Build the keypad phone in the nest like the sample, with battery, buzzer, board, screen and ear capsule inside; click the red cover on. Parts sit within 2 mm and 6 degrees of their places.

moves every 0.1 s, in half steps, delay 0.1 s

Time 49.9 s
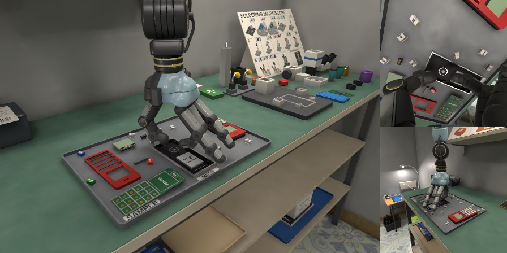C526 R492579388504600498591496458029t500473658i530624657m500525660r470621660e489395374

R489478428506528499500r500503497
R486488414506532499500t500497500
R483498409506534499500
R484506413506534499500r500503497
R486512420504532499500e490522501
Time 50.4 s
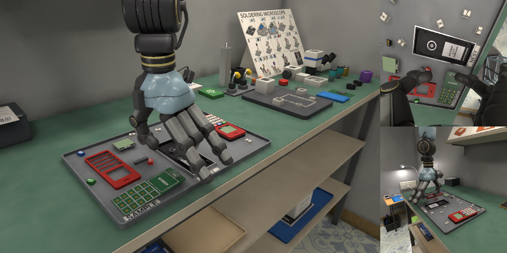C526 R489574369504600503578499437047t500463658i530624657m500534660r470619662e488390372

R491518444502522498500r500503497
R494522469502512498500r500507494
R497518488
R500512496
R500508500
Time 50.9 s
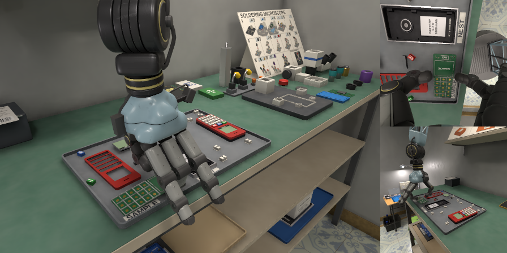C526 R487579356506600505565500424048t500463658i530624657m500534660r470621660e486396373

R500504500
R500502500
hold
hold
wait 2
R500506500
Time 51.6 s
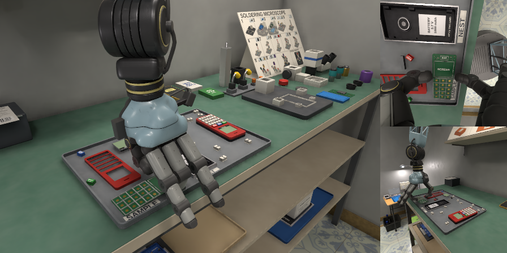C526 R487580356506600505565500424048t500463658i530624657m500534660r470625657e486397373

R500512502498500502500
R500512500
R500508500
R500504498
hold
